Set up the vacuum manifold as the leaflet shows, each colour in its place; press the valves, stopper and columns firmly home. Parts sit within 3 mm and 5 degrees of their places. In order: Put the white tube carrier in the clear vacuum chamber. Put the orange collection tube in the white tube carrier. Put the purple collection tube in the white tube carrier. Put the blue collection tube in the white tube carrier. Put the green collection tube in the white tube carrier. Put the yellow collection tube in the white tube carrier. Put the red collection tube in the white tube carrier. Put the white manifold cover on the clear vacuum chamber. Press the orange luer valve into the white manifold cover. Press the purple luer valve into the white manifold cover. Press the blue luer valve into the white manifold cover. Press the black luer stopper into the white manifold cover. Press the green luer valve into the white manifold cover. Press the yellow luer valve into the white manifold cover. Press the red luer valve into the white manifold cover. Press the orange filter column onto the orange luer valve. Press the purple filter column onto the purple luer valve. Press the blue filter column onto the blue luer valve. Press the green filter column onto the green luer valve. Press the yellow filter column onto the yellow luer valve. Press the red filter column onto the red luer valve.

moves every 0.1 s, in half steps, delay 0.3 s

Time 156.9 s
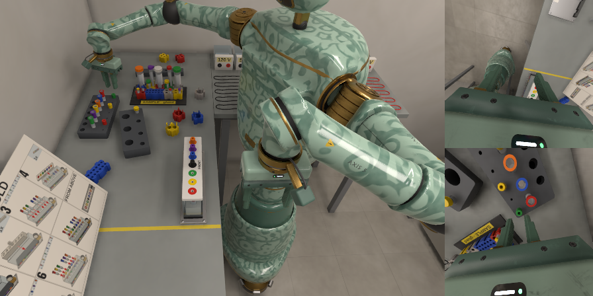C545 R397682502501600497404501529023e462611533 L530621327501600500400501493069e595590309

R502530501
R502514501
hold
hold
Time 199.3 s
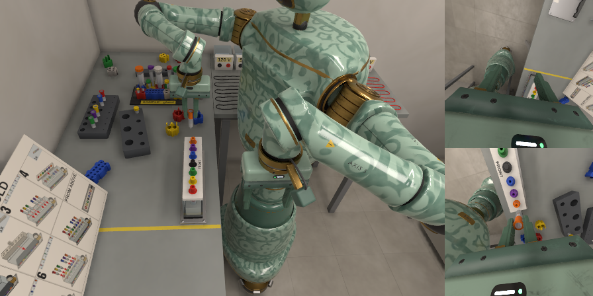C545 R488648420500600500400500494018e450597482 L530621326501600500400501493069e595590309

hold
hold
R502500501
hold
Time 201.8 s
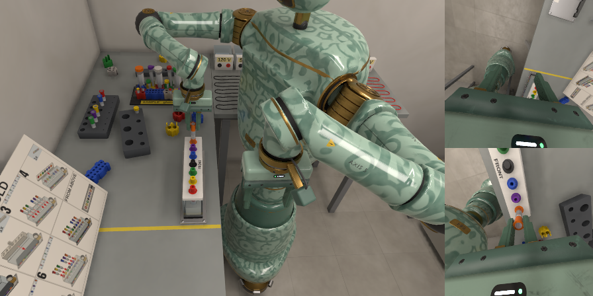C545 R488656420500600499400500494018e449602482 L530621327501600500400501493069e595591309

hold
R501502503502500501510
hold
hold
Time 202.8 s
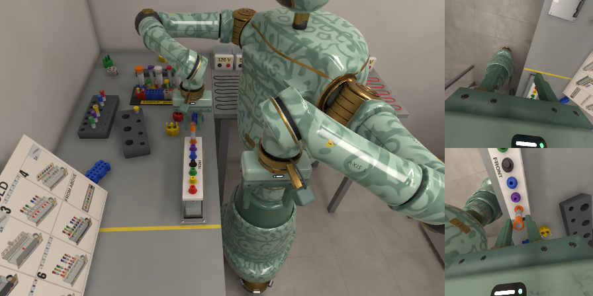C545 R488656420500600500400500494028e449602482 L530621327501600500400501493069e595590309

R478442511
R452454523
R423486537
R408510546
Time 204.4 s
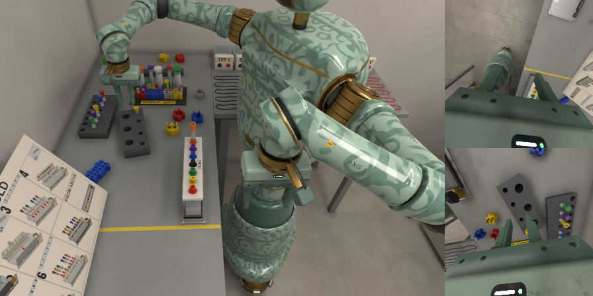C545 R425655448501600499400501494028e453598515 L530621327501600500400501493069e595590309

R403516545
R407524543
R414540540
R431560533
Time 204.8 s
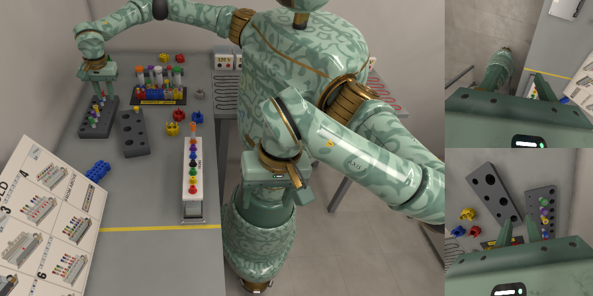C545 R404658457501600499400501494028e452599512 L530621327501600500400501493069e595590309

R459576518
R481572506
R496552499
R501530498
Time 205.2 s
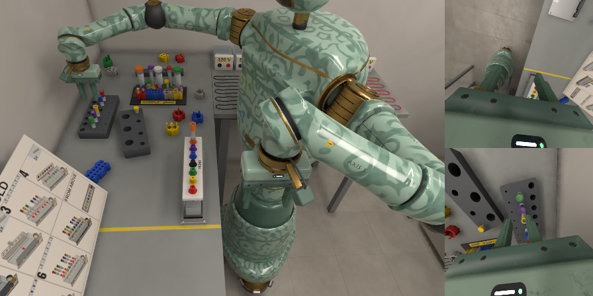C545 R390670464501600499400501494028e450605504 L530621327501600500400501493069e595590309

hold
R501502498
hold
hold
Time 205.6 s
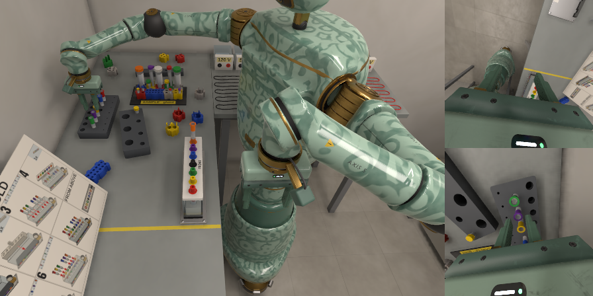C545 R389677464501600499400501494028e450609502 L530621327501600500400501493069e595590309

hold
R503510499498500499500
R503522499
R502528501
R500528500
R500526500
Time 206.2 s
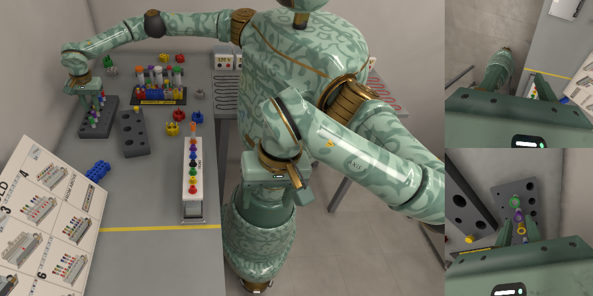C545 R389680464501600498400501494028e450611501 L530621327501600500400501493069e595590309

R503520499
R502510501
hold
hold
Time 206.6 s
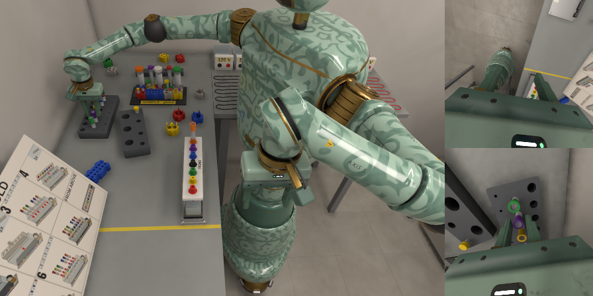C545 R389685464501600498400501494028e450614500 L530621327501600500400501493069e595590309

hold
R500498500500500500472
hold
hold
hold
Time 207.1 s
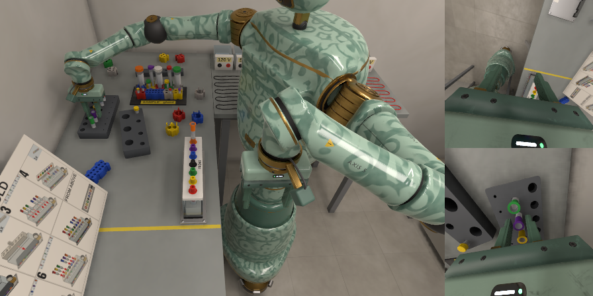C545 R389686464501600498400501494026e450614500 L530621327501600500400501493069e595590309

hold
R502500501
R502490501
R500472500
R500450500
R502428501
R502416501
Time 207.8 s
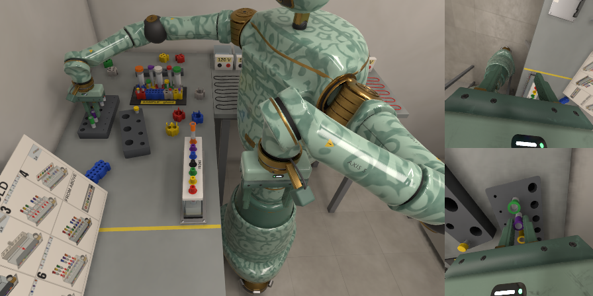C545 R389684464501600498400501494018e450613501 L530621327501600500400501493069e595590309

R500410500
R500410500
R500410500
R515424493
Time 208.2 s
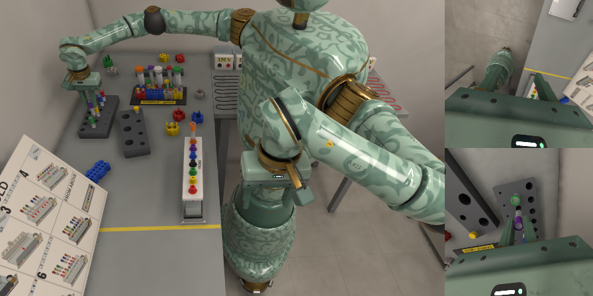C545 R389669464501600498400501494018e450604504 L530621327501600500400501493069e595590309

R537444482
R560466469
R580482455500502500500
R591490446
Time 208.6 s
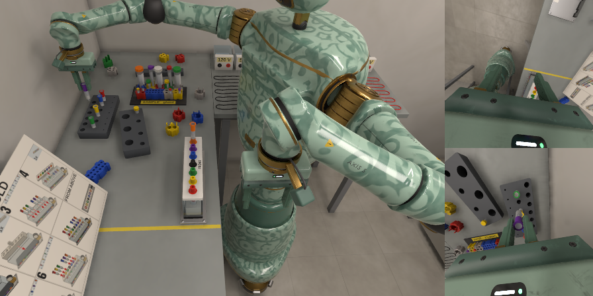C545 R391652463501600498400501494018e451595506 L530621327501600501400501493069e595590309

R593492443
R594492441
R596492442
R596492442
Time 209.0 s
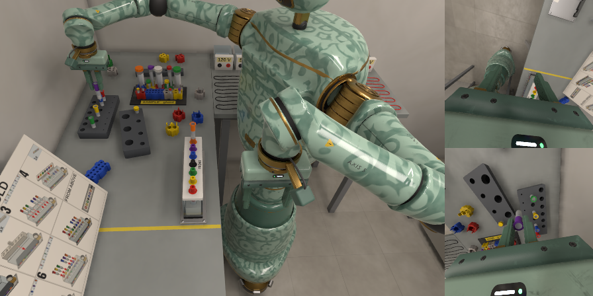C545 R409648453500600499400500494018e453594512 L530621327501600501400501493069e595590309

R596492442
R597492441
R594492441
R594492441
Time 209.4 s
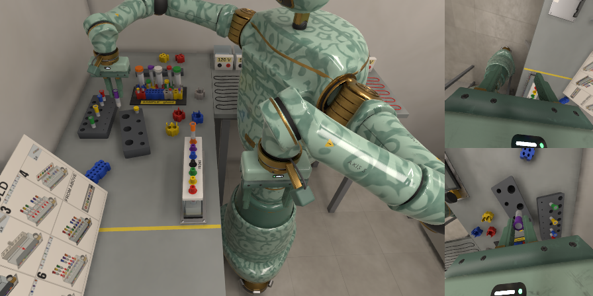C545 R429646442500600499400500494018e452593510 L530621327501600500400501493069e595590309

R597490441
R596490442e490506440
R596492442
R594492441
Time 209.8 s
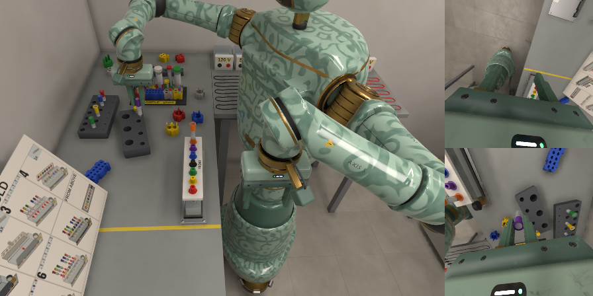C545 R449644430500600499400500494018e450592501 L530621327501600500400501493069e595590309

R596490442
R596490450
R596488460
R579506474
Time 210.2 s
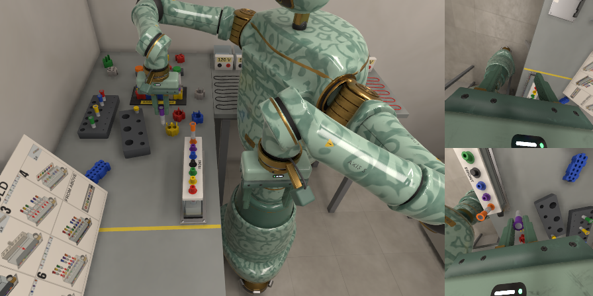C545 R470642418501600500400501494018e450593486 L530621327501600500400501493069e595591309

R547544491
R518562503
R502550504
R499528502
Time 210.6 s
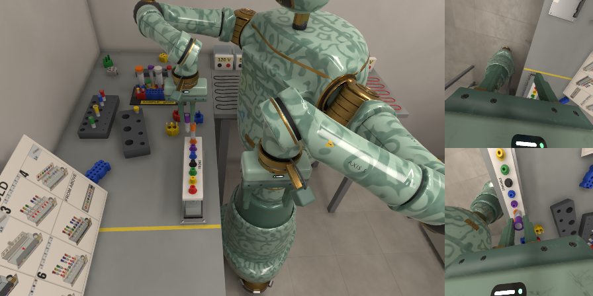C545 R488643411501600500400501494018e451595474 L530621326501600500400501493069e595591309

hold
hold
R500500500
hold
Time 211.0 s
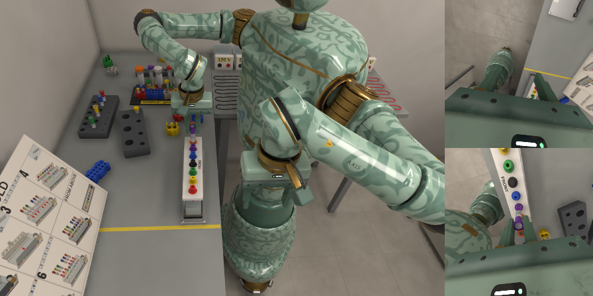C545 R488652412501600500400501494018e451600474 L530621327501600500400501493069e595591309

hold
hold
R500504500
R500510500
R500514500
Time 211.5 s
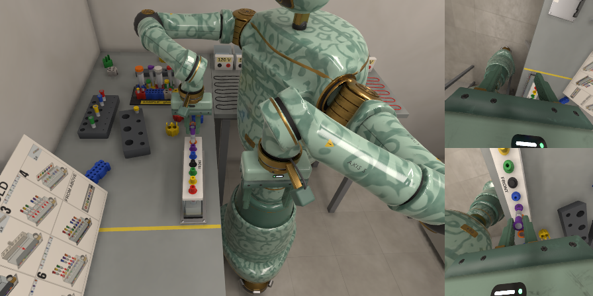C545 R488652411501600500400501494018e451600474 L530621327501600500400501493069e595591309

R500514500
R502508501
hold
hold
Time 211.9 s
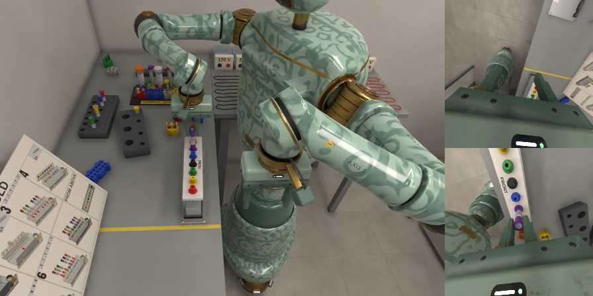C545 R488655411501600500400501494018e450601474 L530621327501600500400501493069e595591309

hold
R499506502
R499512502
R500516500
R500520500
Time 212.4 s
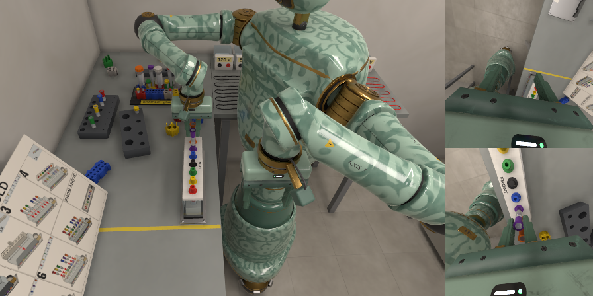C545 R488656411501600500400501494018e450602474 L530621327501600500400501493069e595591309

R500520500
hold
R499510502
R501504503
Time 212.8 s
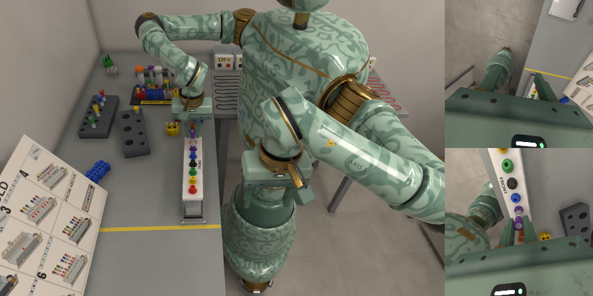C545 R488656411501600499400501495018e450602474 L530621327501600500400501493069e595591309

R501502503
hold
hold
R500502500503500499510
hold
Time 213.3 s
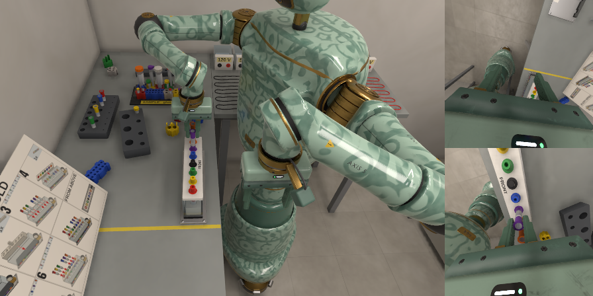C545 R488656411501600499400501494018e450602474 L530621327501600501400501493069e595591309

hold
R502498501
hold
hold
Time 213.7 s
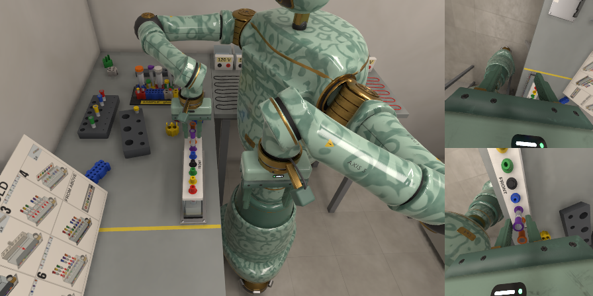C545 R488657411501600501400501494028e451602474 L530621327501600500400501493069e595591309

R499490502
R499472502
R493454507
R478440514
R455452530
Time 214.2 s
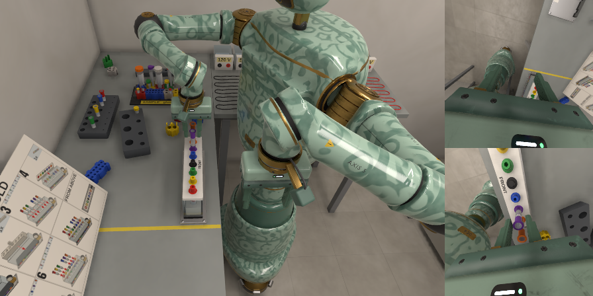C545 R488654411501600501400501494028e451600474 L530621327501600500400501493069e595591309

R429482546
R413506559e495504589
R410512564e499510589
R411514565
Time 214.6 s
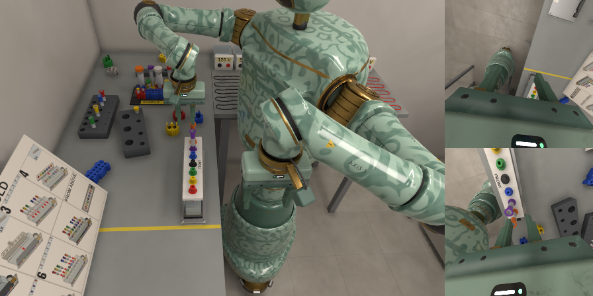C545 R479645417501600500400501494028e450594484 L530621326501600501400501493069e595591309

R416514566501500503500
R416514568
R417514571
R418514572
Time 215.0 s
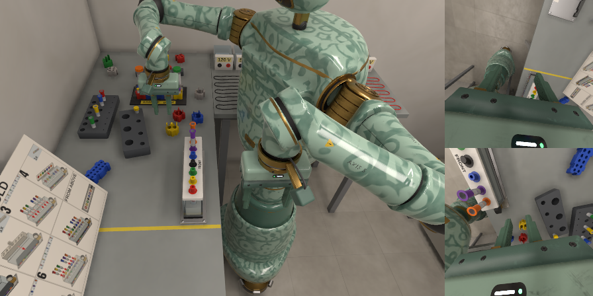C545 R460648430501600500400501494028e450596502 L530621327501600501400501493069e595591309

R418514572
R418516572
R421514572
R421514572
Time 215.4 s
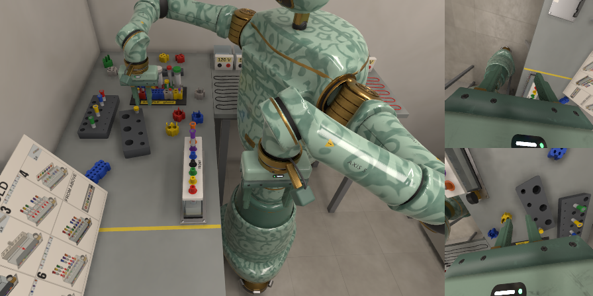C545 R441651445501600499400501494028e454597517 L530621327501600501400501493069e595591309

R418514572
R419514571
R419514571
R419516571
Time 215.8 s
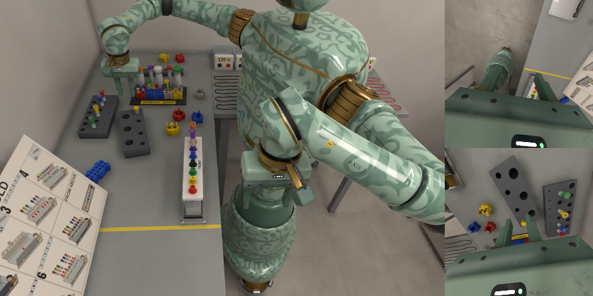C545 R424654460501600499400501494028e457599525 L530621327501600501400501493069e595591309

R418516572500500500500
R418514572
R419514571
R428520562
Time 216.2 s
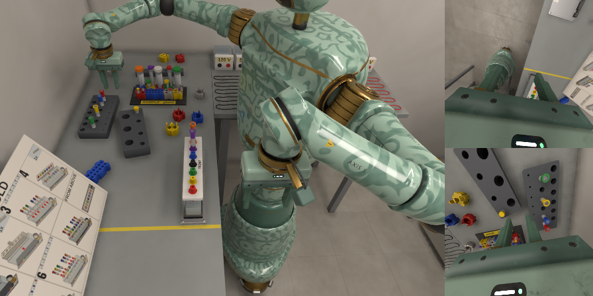C545 R406658475501600499400501494028e458600526 L530621327501600500400501493069e595591309

R444534546
R463552528
R485568511
R497568501
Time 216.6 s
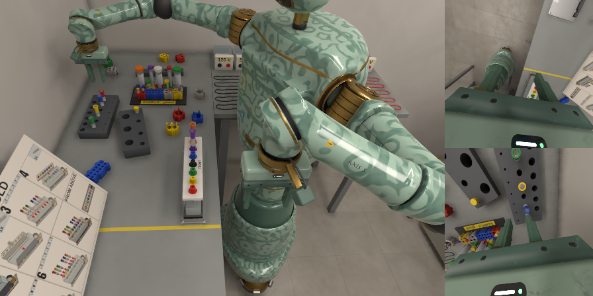C545 R390663488501600498400501494028e455602521 L530621327501600500400501493069e595591309

R501550498
R501528498
hold
R501502498
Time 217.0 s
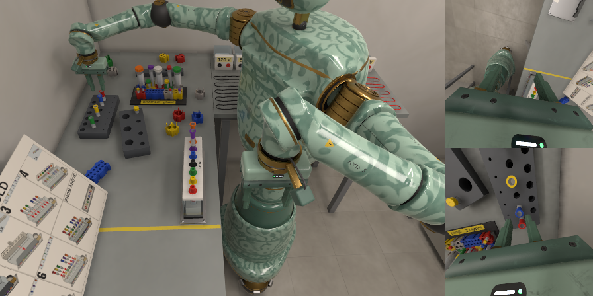C545 R388676490501600498400501495028e454608518 L530621327501600500400501493069e595591309

hold
hold
hold
R498510499
R498520499
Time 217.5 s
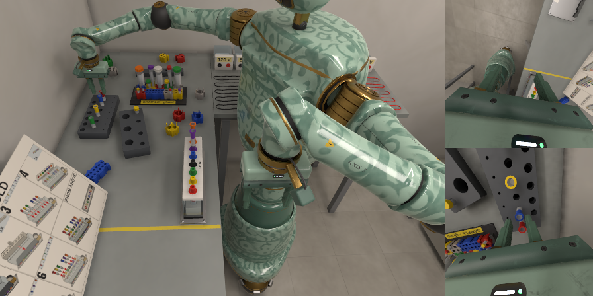C545 R388677489501600498400500495028e454609518 L530621327501600500400501493069e595591309

R500528500
R500530500
R500528500
R500520500
hold
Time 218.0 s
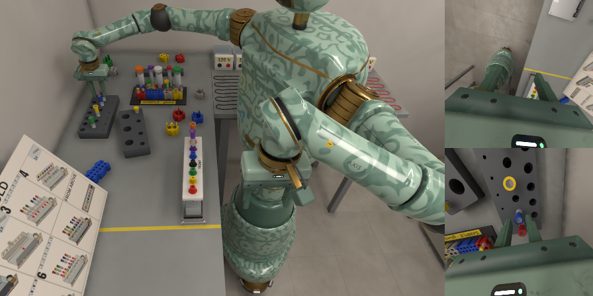C545 R388682489501600498400501495028e453612516 L530621327501600500400501493069e595591309

hold
hold
hold
R500500500500500500472
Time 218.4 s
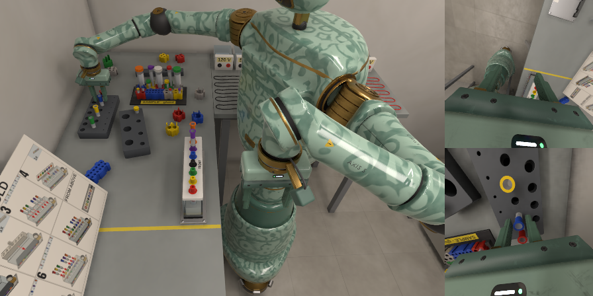C545 R388686489501600498400501495028e453613515 L530621327501600500400501493069e595591309

hold
hold
hold
hold
hold
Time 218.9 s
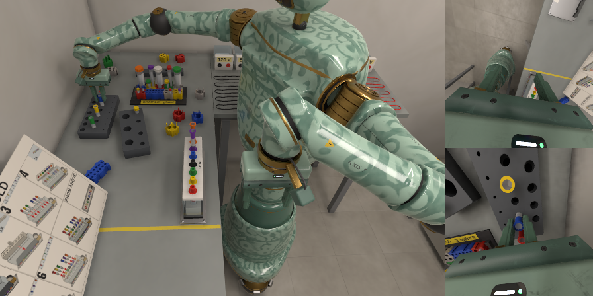C545 R388686489501600498400500495018e453613515 L530621327501600500400501493069e595591309

R502496501
R502480501
R500460500
R500438500
R500420500
R502410501
R504408498
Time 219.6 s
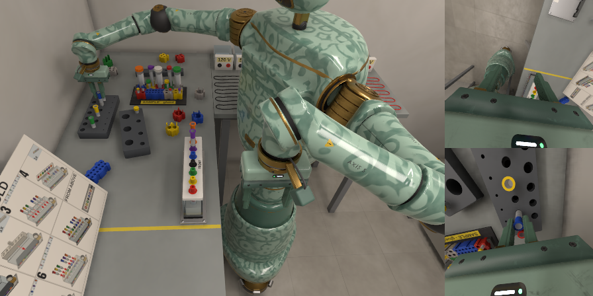C545 R388678489500600498400500494018e454609517 L530621327501600500400501493069e595591309

R511408491
R521408480
R546432459
R567462439
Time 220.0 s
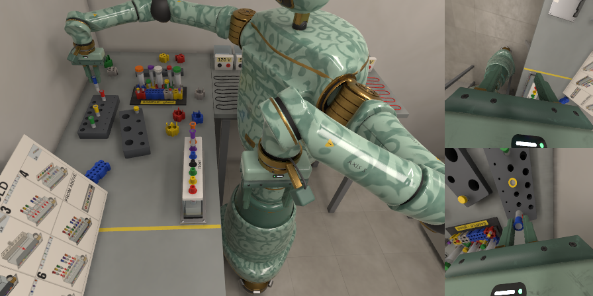C545 R389659488500600498400500494018e455600520 L530621327501600500400501493069e595591309

R581486429
R584498424
R583504426
R582504423
